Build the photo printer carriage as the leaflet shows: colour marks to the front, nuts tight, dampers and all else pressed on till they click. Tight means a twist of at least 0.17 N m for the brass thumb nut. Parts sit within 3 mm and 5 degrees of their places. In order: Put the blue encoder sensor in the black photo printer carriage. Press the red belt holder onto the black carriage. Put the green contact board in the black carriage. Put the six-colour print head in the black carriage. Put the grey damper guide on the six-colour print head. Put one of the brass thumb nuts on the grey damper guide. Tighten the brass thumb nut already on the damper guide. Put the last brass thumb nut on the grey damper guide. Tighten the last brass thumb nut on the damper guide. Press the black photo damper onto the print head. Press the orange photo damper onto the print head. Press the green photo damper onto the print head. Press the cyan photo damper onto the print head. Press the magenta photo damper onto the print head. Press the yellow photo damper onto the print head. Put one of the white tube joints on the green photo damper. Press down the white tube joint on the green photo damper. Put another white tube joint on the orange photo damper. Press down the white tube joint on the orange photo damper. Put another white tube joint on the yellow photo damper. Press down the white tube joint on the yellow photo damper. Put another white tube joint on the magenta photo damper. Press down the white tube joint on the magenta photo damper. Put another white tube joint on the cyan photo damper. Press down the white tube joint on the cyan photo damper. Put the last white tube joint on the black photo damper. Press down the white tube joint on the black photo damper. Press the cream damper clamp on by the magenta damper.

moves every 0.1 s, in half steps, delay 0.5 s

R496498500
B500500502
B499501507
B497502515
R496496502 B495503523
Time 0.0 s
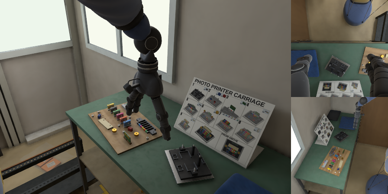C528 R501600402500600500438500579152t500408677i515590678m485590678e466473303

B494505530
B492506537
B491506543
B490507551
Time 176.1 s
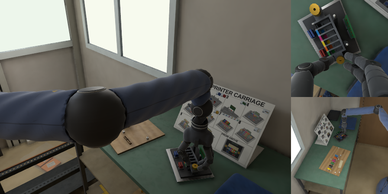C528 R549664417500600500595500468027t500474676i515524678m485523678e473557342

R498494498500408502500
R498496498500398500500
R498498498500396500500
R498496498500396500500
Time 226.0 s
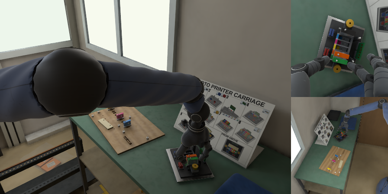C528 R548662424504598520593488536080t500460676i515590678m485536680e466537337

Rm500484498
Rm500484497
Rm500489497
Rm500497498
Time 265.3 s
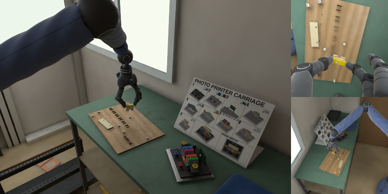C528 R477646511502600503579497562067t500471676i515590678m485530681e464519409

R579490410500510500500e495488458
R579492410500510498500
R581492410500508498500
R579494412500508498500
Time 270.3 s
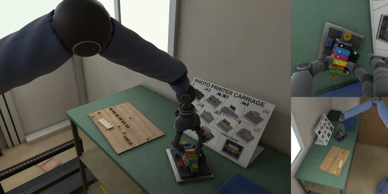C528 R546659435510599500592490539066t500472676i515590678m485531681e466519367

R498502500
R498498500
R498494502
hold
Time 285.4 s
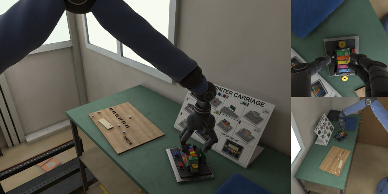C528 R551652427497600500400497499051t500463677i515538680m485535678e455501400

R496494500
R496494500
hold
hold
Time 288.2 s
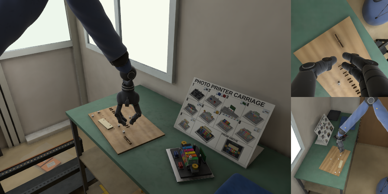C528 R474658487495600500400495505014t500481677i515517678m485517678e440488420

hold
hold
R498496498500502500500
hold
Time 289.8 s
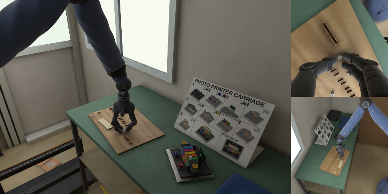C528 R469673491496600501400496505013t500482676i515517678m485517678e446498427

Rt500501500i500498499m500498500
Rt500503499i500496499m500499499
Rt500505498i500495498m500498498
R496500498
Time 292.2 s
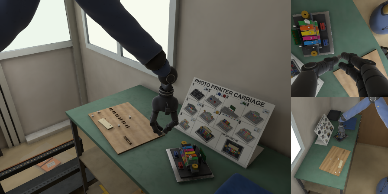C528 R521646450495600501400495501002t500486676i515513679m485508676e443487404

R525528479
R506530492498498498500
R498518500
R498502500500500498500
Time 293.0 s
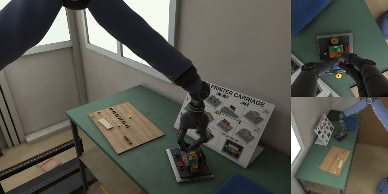C528 R545653430495600501400495499002t500486676i515513679m485508676e454500400

R498498502
hold
hold
hold
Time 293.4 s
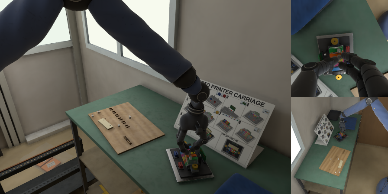C528 R545654430496600501400496499002t500486676i515513679m485508676e455500400

R500504502492500512500
R504508504485500522500
R504512506489500518500
R500510502
R494504498
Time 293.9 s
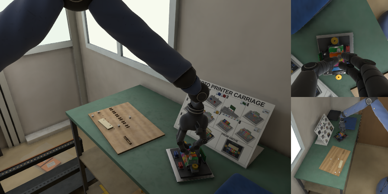C528 R545654430496600501400496499002t500486676i515513679m485508676e455500400

R494502498
R496504500
R498508500
hold
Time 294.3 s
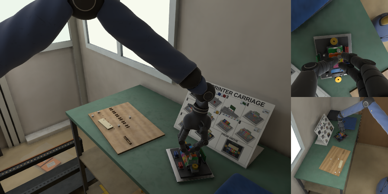C528 R546656431485599494401485500002t500486676i515513679m485508676e458507407

hold
hold
R496500502t500501500i500497499
R496498502t500501500i500499500
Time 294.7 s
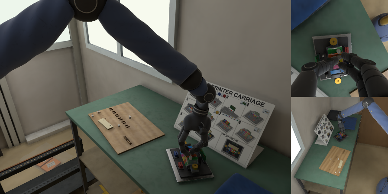C528 R546657431485599494401485500001t500487676i515513678m485508676e458507407

Rt500499500i500501500m500502500
R498494500t500497500i500503500m500503500
R496488500t500496500i500504500m500505500
R496480500t500491500i500509499m500511500
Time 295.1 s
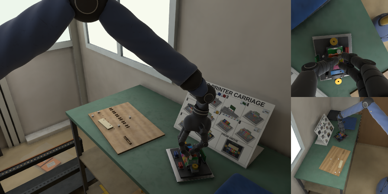C528 R546658431485599494401485500001t500487675i515513678m485508676e459508407

R498474500t500483500i500515499m500519501
R498472500t500482501i500518500m500522502
R498480500i500513500
hold
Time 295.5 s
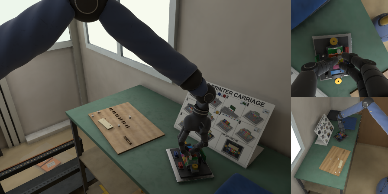C528 R546657431485599494401485500004t500485676i515515679m485509676e458508407

Ri500502500
Rt500499500
hold
hold
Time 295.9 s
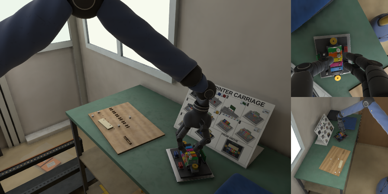C528 R546653431485599494401485500036t500469676i515529678m485527677e457505407

R496496498
R498496496
R498496498
hold
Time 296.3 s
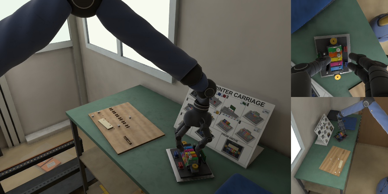C528 R546652431485599494401485500049t500464677i515536678m485535678e457505407

hold
hold
R512494502502500492500
R528492507507500482500
R534490507509500480500
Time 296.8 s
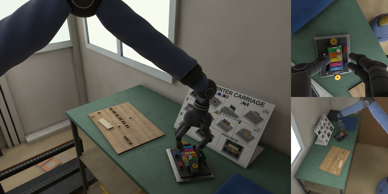C528 R546652430485599494401485500049t500463677i515536678m485535678e457504406

R530492505509502482500
R520498503504502488500
R506504502502500494500
R496508502
R494506500
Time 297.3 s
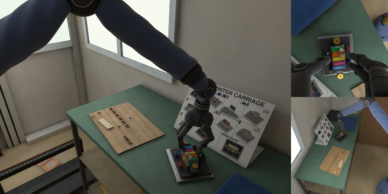C528 R549652431491600496400491499050t500463677i515536678m485535678e456503405

R494510498
R494514500
Ri500502501
hold
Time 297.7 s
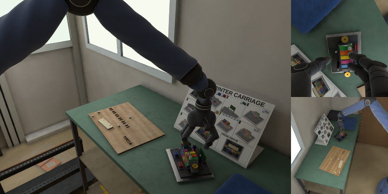C528 R554652432499600500400499500050t500463677i515536678m485535678e456503403

Ri500503502
Ri500504502
R496504500t500504500i500499502m500496500
R494486504t500512500i500490501m500488500
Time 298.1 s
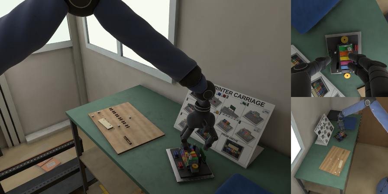C528 R553653432500600500400500500049t500463677i515533677m485535678e457504402

R488466510t500512500i500490501m500488500
R469458531t500512500i500488500m500487500
R448462557500502500500t500503499i500497499m500497499e479478531
R432476578t500510497i500492498m500492498
R421486592t500502500i500499500m500498500
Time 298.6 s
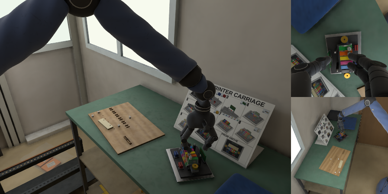C528 R553653432499600500400499500045t500466677i515533678m485533678e457504403

R417494596500502502500t500508497i500493498m500493498
R419498594t500499502i500499501m500500501
R417500596t500503499i500497499m500497499
R417500596502502504500t500509497i500493498m500492498
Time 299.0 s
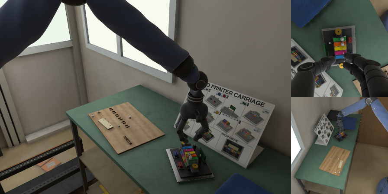C528 R546646441500600500400500501021t500478676i515522678m485521678e452497405

R419504594t500498501i500500501m500501501
R419508594
R419510594i500504502e495516548
R419512594502502502500e497520550
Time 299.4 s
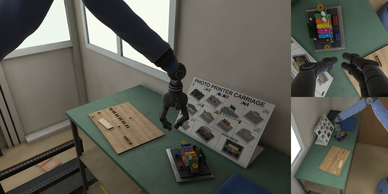C528 R528645462500600500400500501011t500483675i515517677m485516677e446492412

R419516592
R419518592502502502500
R419522592
R423524588502502502500
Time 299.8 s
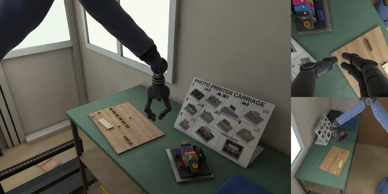C528 R511647484498600500400498502011t500482676i515516678m485516678e443491419

R430530580
R440532568e506544556
R452536553500502502500e507546550
R463540541e513548540
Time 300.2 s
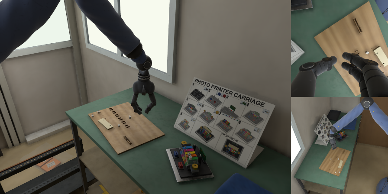C528 R493651505497600500400497504013t500481676i515517678m485517678e441493429

R477542521e517546529
R490534506e515538518
R496518500e512528510
Re508518508
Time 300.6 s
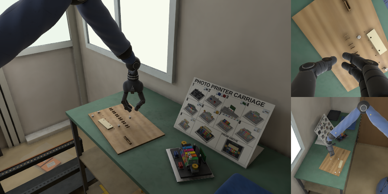C528 R479658522497600500400497505013t500481676i515517678m485517678e441500439

R498496498502500500500
hold
R500500496
R500510496
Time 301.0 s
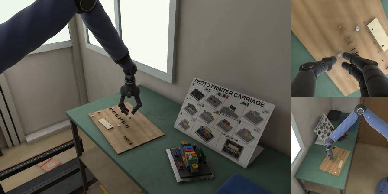C528 R475668527496600500400496505013t500481676i515517678m485517678e443507445

R498520496502498500500
R498522498
R498516498
hold
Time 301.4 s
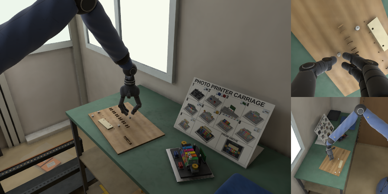C528 R475668527496600501400496505013t500481676i515517678m485517678e444507445

hold
hold
R500498498
hold
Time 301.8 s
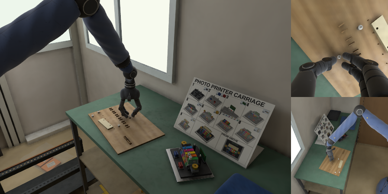C528 R475672527496600501400496505013t500481676i515517678m485517678e445510445

hold
R498498498t500504500i500495500m500495500
hold
R498500498t500505500i500495500m500495500
Rt500505500i500495500m500495500
Rt500499500i500500499m500495500
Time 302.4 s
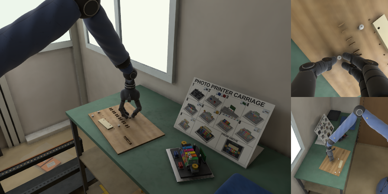C528 R475673527496600501400496505013t500481676i515517678m485517678e445511446

Rt500501499i500498499m500499499
Rt500504498i500495498m500498498
Rt500505498
R498494496
R500476496
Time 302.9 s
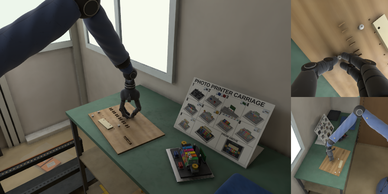C528 R475673527496600501400496505005t500485677i515513679m485511678e445511446

R504454492t500504499
R515438476
R529434455e489464476
R548438435500498500500
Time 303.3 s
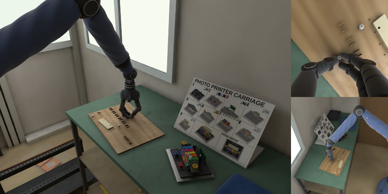C528 R475673527496600501400496505002t500486676i515513678m485508677e445511446

R560444420
R567454410
R571462406498498500500
R571468404
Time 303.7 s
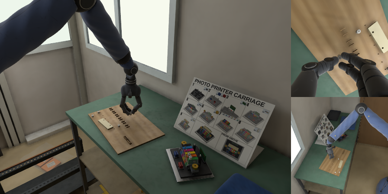C528 R477664523496600502400496505002t500487676i515513679m485508676e444505442

R571472404
R573476402500498500500e509496468
R573480402
R571482402498498500500
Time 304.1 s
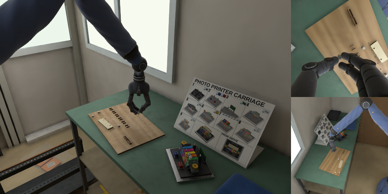C528 R491653506496600502400496503002t500487676i515513679m485508676e442495431

R573484404
R573488404
R571492402500498498500
R571496404
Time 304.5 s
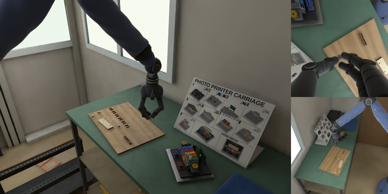C528 R507648485496600502400496502002t500487676i515513679m485508676e442491420

R569498408
R565502414498498498500
R556508424
R546514435
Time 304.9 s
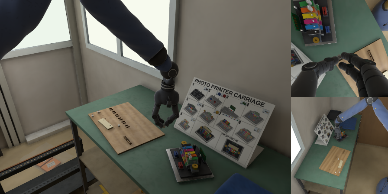C528 R523646463495600501400495501002t500487676i515513679m485508676e445490412

R535518451t500503499i500494497
R519526471
R506530488
R498520498
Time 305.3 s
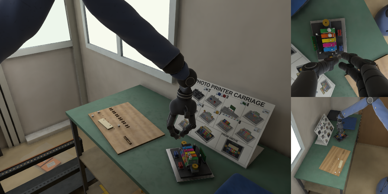C528 R538647444496600501400496499002t500487676i515513679m485508676e449493405

hold
hold
R498494500
hold
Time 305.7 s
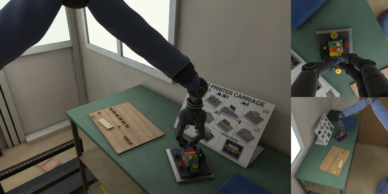C528 R545652435496600501400496499002t500486676i515513678m485508676e453498402

hold
hold
R498498502
hold
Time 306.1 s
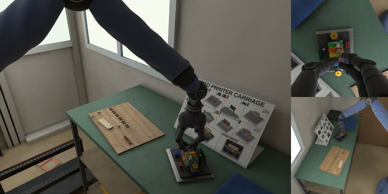C528 R544654434496600501400496500002t500486676i515513678m485508676e454500402

hold
hold
R498502500
R498508500502498502500
R498508502
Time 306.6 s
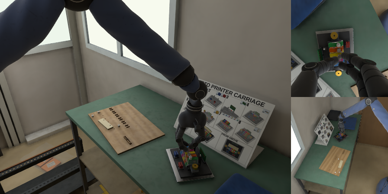C528 R545654435496600501400496500002t500486676i515513678m485508676e454500402

R498506502500500500500
R496506502
R496504500
R496506500
R498506500
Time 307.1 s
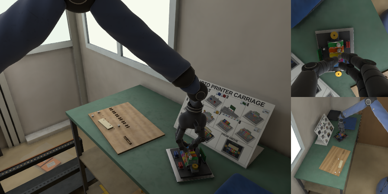C528 R545656435496600501400496499002t500486676i515513678m485508676e455501402

hold
Ri500496499
R496504500
hold
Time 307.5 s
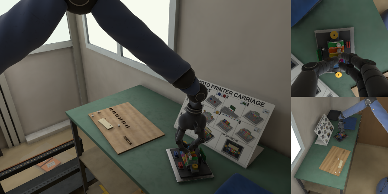C528 R545657435496600501400496499001t500486676i515512677m485508676e456502402

Rt500503499i500497499
R498500500t500501500i500499500
R498498500t500499500i500501500m500501500
R496496500t500497500i500502500m500502500
